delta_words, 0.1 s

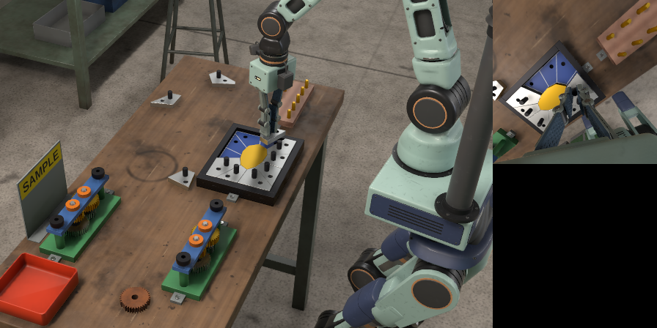R 89 1050 1491, -1 100 0, 71 0 70, 12. Base. Camera 1126, 2 62 79, 100 -3 0

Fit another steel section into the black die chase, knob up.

R down 2 tipaway 0 close 12 B500500500
